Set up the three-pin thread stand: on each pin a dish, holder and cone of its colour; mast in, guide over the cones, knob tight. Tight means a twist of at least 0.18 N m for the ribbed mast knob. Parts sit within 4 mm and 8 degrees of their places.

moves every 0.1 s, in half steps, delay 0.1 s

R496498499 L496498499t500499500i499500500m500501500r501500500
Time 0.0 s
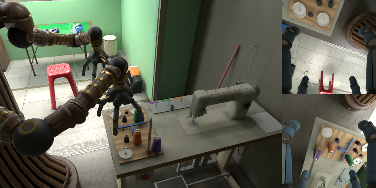C537 R481674435500600500513500599195t500390679i609500679m500609679r391500679e425615347 L438677535500600500487500401195t500610679i610500679m500390679r390500679e381648611

L494504500t500494500i494500500m500506500r506500500
L490512503500498500500t500488500i488500500m500512500r512500500
L481526510500496500500t500489500i488500500m500512500r512500500
L469542518500494500500t500492500i489500500m500511500r511500500
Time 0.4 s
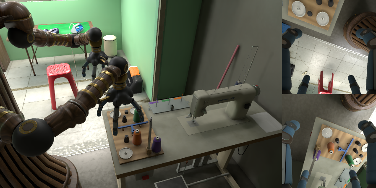C537 R481674435500600500513500599195t500390679i609500679m500609679r391500679e425615348 L436680537500600500488500401177t500598679i598500679m500402679r402500679e377651612

L458560524501492498500t500495500i489500500m500511500r511500500
L450574530501492498500t500495500i489500500m500511500r511500500
L444582532500490500500t500494500i489500500m500511500r511500500
L444582534500490500500t500493500i489500500m500511500r511500500
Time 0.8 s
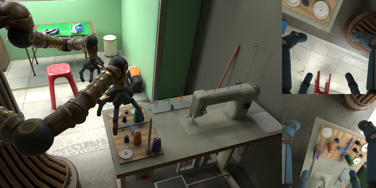C537 R480674436500600500513500599195t500390679i609500679m500609679r391500679e425615348 L426696543500600500495500400156t500591679i585500679m500415679r415500679e356661612

R499500497 L446582534500490500500t500492500i489500500m500511500r511500500
L446582532502490501500t500491500i488500500m500511500r511500500e396522491
L446582532502490501500t500491500i488500500m500512500r512500500e399512490
L446582534500490500500t500491500i488500500m500512500r512500500e398508485
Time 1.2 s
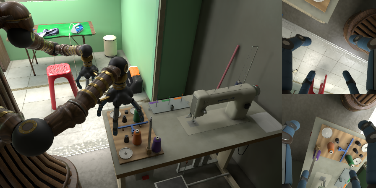C537 R481674435500600500513500599195t500390679i609500679m500609679r391500679e425615348 L415715551500600500502500400132t500580679i571500679m500429679r429500679e332666610

L446582534500488500500t500491500i488500500m500512500r512500500e400506482
L446580534500488500500t500491500i488500500m500512500r512500500e407500478
L446580532500490500500t500489500i488500500m500512500r512500500e415496477
L446580532501490498500t500488500i488500500m500512500r512500500e417500471
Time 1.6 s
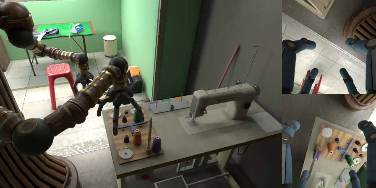C537 R481674436500600500513500599195t500390679i609500679m500609679r391500679e425615348 L403733558500600500511500401105t500568679i557500679m500443679r443500679e310666605

L448578533501490498500t500488500i487500500m500513500r513500500e416526447
L449576531500490500500t500487500i487500500m500513500r513500500e417544428
L450572528500490500500t500487500i487500500m500513500r513500500e424550414
L457564526500492500500t500487500i487500500m500513500r513500500e439546416
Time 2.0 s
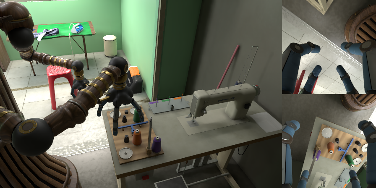C537 R481674436500600500513500599195t500390679i609500679m500609679r391500679e425615348 L392751566500600500518500402073t500551679i541500679m500458679r459500679e291674590

L466550521502494501500t500487500i487500500m500513500r513500500e460530439
L478534513502496501500t500487499i487500499m500513499r513500499e478518463
L487518506t500487499i493500499m500507499r507500499e489512478
Lt500487500i494500500m500506500r506500500e496508490
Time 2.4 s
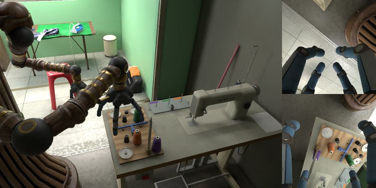C537 R481674435500600500513500599195t500390679i609500679m500609679r391500679e425615348 L387759569500600500521500402042t500535679i527500679m500473679r473500679e284678580

Li499500500m500501500r501500500
Lt500496498i489500496m500511496r511500496
L498498499t500498500i499500500m500502500r502500500
Lt500495498i494500497m500506497r506500497
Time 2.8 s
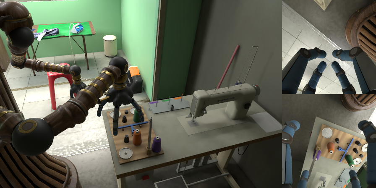C537 R481674435500600500513500599195t500390679i609500679m500609679r391500679e425615348 L387759569500600500521500402027t500526678i520500677m500480677r480500677e284678580

Lt500488495i487500493m500513493r513500493
Lt500499500i503500501m500497501r497500501
L496496499t500499500i498500500m500502500r502500500
Lt500506504i510500505m500490505r490500505
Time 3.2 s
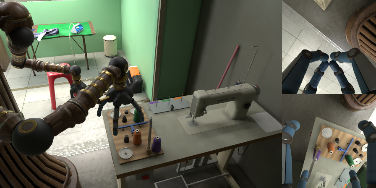C537 R481674436500600500513500599195t500390679i609500679m500609679r391500679e425615348 L387759569500600500521500402019t500521677i518500676m500482676r482500676e284678580

Lt500503502
hold
Lm500498501
R497494497 L499494497
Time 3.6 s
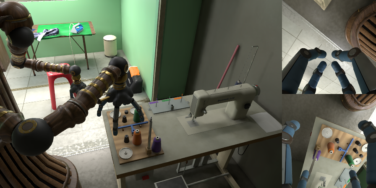C537 R481674435500600500513500599195t500390679i609500679m500609679r391500679e425615348 L387759569500600500521500402028t500524679i524500679m500476679r476500679e284678580

R497486497e502488501 L499486497e502490501
R498474499e501476503 L498476499e502476501
R498466499e501468503 L498468499e502466501
R496460499e501462503 L498460499e502462501
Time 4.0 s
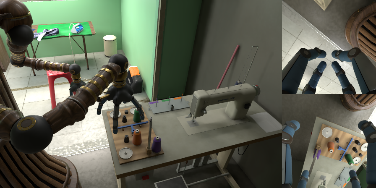C537 R481669436500600500513500599195t500390679i609500679m500609679r391500679e425610348 L387754569500600500521500402028t500524679i524500679m500476679r476500679e284674580

R497452497e502456501 L498450499e502458501
R497444497e501452503 L498442499e502456501
R496446499e501452503 L499446497e502456501
R496450499e501454503 L499452497e504458501
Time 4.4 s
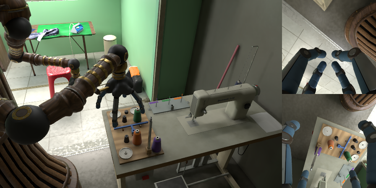C537 R481658435500600500513500599195t500390679i609500679m500609679r391500679e425600348 L387743569500600500521500402028t500524679i524500679m500476679r476500679e284664580

R498454499e501458503 L499456497e504458501
R498456499e501458503 L498456499e502458501
R496456499e501458503 L496456499e502458501
R497456497e500458500 L496454499e502460501
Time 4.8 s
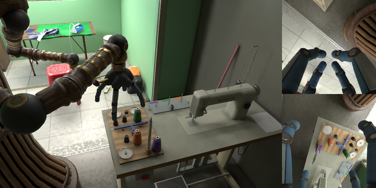C537 R481648436500600500513500599195t500390679i609500679m500609679r391500679e425590348 L387733569500600500521500402028t500524679i524500679m500476679r476500679e284654580

R497458497e500460500 L499458497e504462501
R497458497e501460503 L499458497e504462501
R498458499e501460503 L499458497e504462501
R498458499e501460503 L498458499e502460501
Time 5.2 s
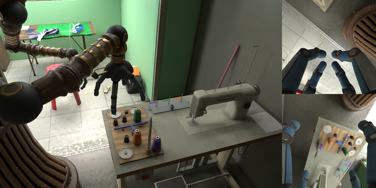C537 R481639435500600500513500599195t500390679i609500679m500609679r391500679e425581348 L387724569500600500521500402028t500524679i524500679m500476679r476500679e284645580

R496456499e501458503 L498458499e502460501
R497456497e500458500 L498456499e502460501
R497458497e500460500 L496458499e502460501
R497458497e501460503 L497456497e502460501
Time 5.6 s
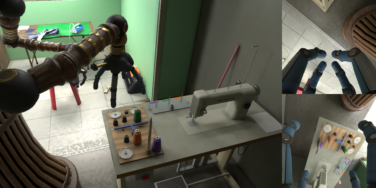C537 R481630435500600500513500599195t500390679i609500679m500609679r391500679e425572348 L387715569500600500521500402028t500524679i524500679m500476679r476500679e284636580

R496456499e501460503 L499456497e504460501
R496456499e501458503 L498456499e504460501
R496458499e501458503 L498458499e504460501
R497458497e501460503 L498458499e502460501
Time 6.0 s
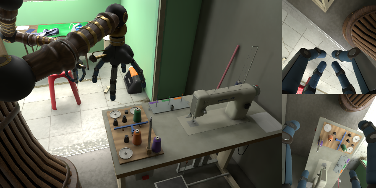C537 R481621436500600500513500599195t500390679i609500679m500609679r391500679e425563348 L387706569500600500521500402028t500524679i524500679m500476679r476500679e284626580

R497462497e501462503 L497462497e504460500
R497470497e499466502 L497470497e504464500
R496478499e501476503 L498478499e504476501
L498488499e504492501
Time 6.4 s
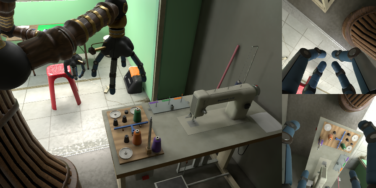C537 R481615435500600500513500599195t500390679i609500679m500609679r391500679e425555348 L387700569500600500521500402028t500524679i524500679m500476679r476500679e284618580

Le502500501
hold
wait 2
R497496497 B500501499
B501503494
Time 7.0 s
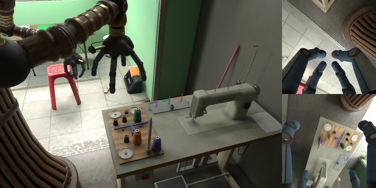C537 R481614435500600500513500599195t500390679i609500679m500609679r391500679e425555348 L387699569500600500521500402028t500524679i524500679m500476679r476500679e284618580

B502507484
B503513474
B504518465
B506522456
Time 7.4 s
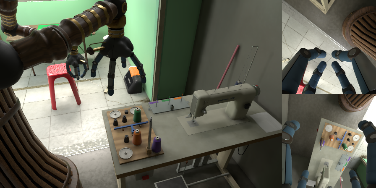C537 R480614429500600500519500598195t500390679i609500679m500609679r391500679e419555345 L395699568500600500515500401028t500524679i524500679m500476679r476500679e295618586

B507526448
B508529441
B509532435
B510534429
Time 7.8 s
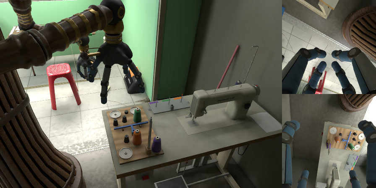C537 R479614414500600500535500594195t500390679i609500679m500609679r391500679e403555340 L417699565500600500499500400028t500524679i524500679m500476679r476500679e323618599

B510536425
B511538422
B512539420
B512539419
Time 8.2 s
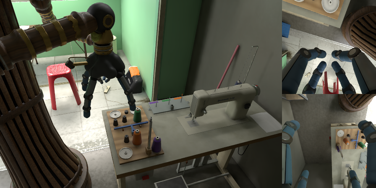C537 R471614391500600500556500583195t500390679i609500679m500609679r391500679e380555337 L446699553500600500476500403028t500524679i524500679m500476679r476500679e363618608

B511538421
B511538423
B511536426
B510534430
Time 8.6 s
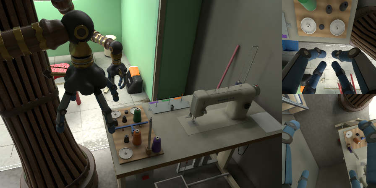C537 R459614371500600500574500568195t500390679i609500679m500609679r391500679e357555340 L473699534500600500454500411028t500524679i524500679m500476679r476500679e405618607

B508531436
B507528443
B507524451
B506520459
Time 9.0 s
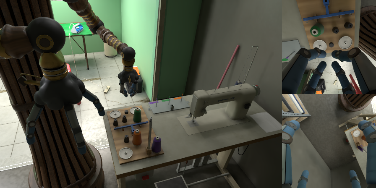C537 R446614358500600500585500553195t500390679i609500679m500609679r391500679e341555346 L490699515500600500438500422028t500524679i524500679m500476679r476500679e435618601

B504516467
B502511477
B501506487
hold
